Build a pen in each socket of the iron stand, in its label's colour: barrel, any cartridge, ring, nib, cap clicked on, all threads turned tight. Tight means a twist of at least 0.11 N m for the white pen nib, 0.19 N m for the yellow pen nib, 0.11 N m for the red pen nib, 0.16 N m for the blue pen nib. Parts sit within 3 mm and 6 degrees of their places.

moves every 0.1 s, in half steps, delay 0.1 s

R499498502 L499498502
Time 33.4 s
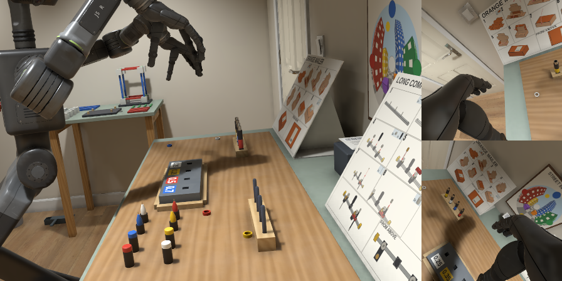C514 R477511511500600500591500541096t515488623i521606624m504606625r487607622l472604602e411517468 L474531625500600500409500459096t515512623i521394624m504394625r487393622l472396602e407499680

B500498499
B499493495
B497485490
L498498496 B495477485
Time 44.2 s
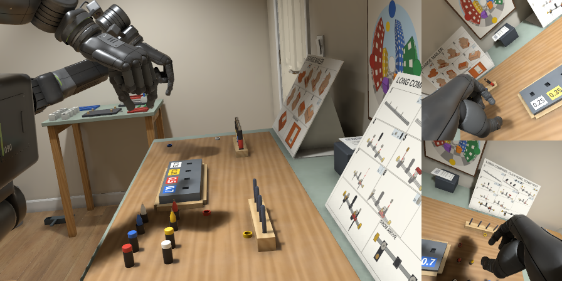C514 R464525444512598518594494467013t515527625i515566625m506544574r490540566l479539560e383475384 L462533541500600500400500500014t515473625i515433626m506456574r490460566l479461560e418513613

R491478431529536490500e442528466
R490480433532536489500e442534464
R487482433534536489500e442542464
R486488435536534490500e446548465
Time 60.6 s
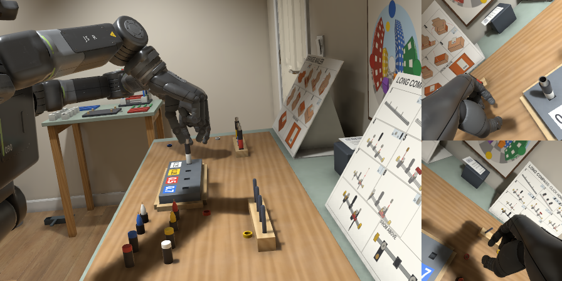C514 R487548456499600500600501500009t515530624i515564625m506544574r490541566l478539559e419503388 L484572550501600500400501505014t515473625i515433626m507456574r490460566l478460559e416533616

R594554475 L524510604
R594556475 L526512605500496500500
R586548479 L525512607e456496526
R569540484500500497500 L523512606
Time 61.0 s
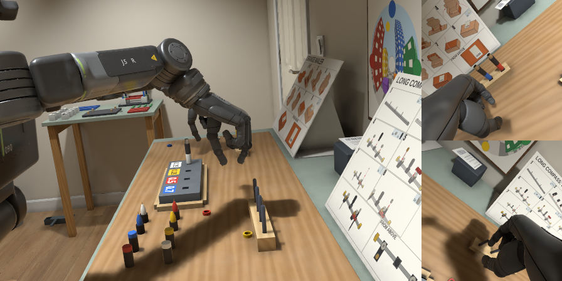C514 R507560451499600500600501500009t515530624i515564625m506544574r490541566l478539559e426510393 L489575572501600500400501503014t515473625i515433626m507456574r490460566l478460559e405534624

R543522488 L521510604500498500500
R518510494 L521512604502496501500
L523512603
L523512603500496500500
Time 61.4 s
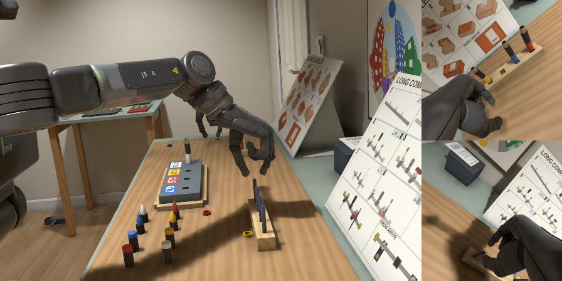C514 R515565449500600500600500500009t515530624i515564625m506544574r490541566l478539559e430514397 L493578594500600500400500501014t515473625i515433626m507456574r490460566l478460559e398533628

L521510589
L518506573
L511504547
L502500520
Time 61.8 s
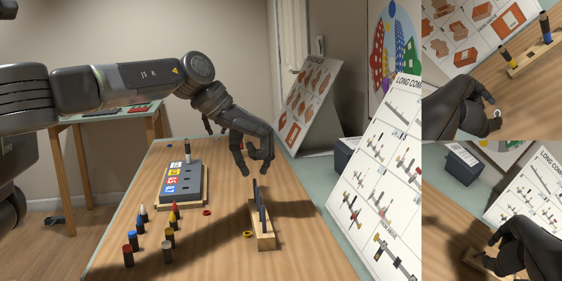C514 R515565449500600500600500500009t515530624i515564625m506544574r490541566l478539559e430514397 L498580612500600500400500500014t515473625i515433626m507456574r490460566l478460559e396534629

hold
hold
hold
hold
hold
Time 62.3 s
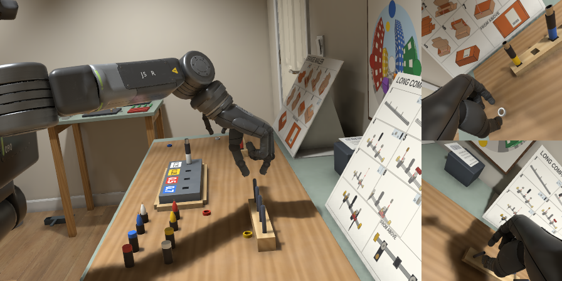C514 R515565449500600500600500500009t515530624i515564625m506544574r490541566l478539559e430514397 L498580613500600500400500500014t515473625i515433626m507456574r490460566l478460559e396535629

L498496496
hold
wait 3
Lt500505501i499494501
Lt500517502i499481502
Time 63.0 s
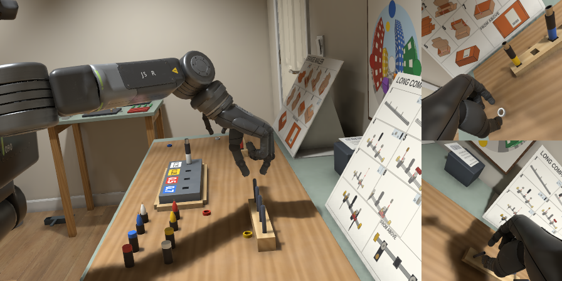C514 R515565449500600500600500500009t515530624i515564625m506544574r490541566l478539559e430514397 L498580613500600500400500500014t515474625i515433626m507456574r490460566l478460559e396535629

Lt500530500i500469499
Lt501532497i501470496
Lt500523496i501481496
hold
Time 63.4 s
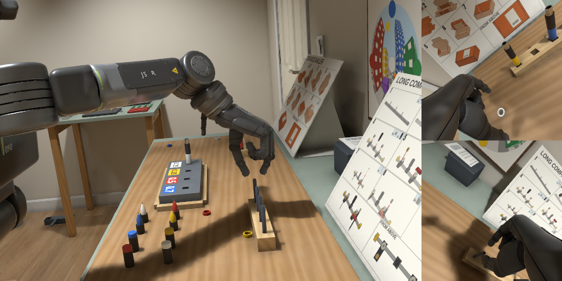C514 R515565449500600500600500500009t515530624i515564625m506544574r490541566l478539559e430514397 L498580613500600500400500500063t515505625i515399625m507456574r490460566l478460559e396535629

Lt500504499
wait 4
R497512497
R497526497
R497532497
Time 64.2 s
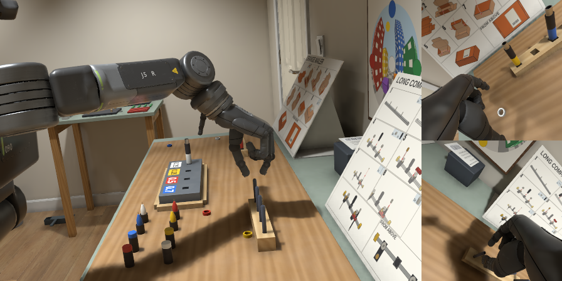C514 R515565449500600500600500500009t515530624i515564625m506544574r490541566l478539559e430514397 L498580613500600500400500500072t515513623i515394624m507456574r490460566l478460559e396535629

R497524497
R496514499
Re502494504
hold
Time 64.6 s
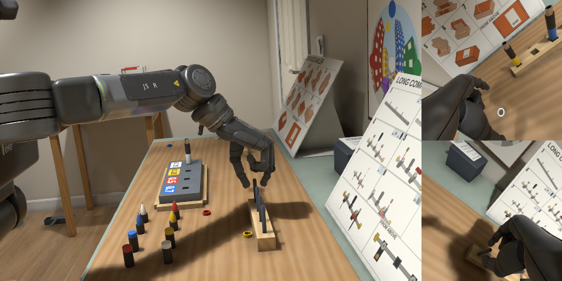C514 R514571449500600500600500500009t515530624i515564625m506544574r490541566l478539559e430517396 L498580613500600500400500500072t515513623i515394624m507456574r490460566l478460559e396535629

hold
hold
hold
Rt500505500i500495500
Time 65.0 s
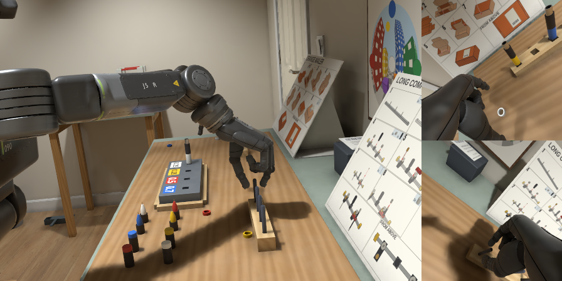C514 R514571449500600500600500500009t515530624i515564625m506544574r490541566l478539559e430516397 L498580613500600500400500500072t515513623i515394624m507456574r490460566l478460559e396534629

Rt500506500
Ri501494500
Rt500505500i501494500
Rt500505500i501495500
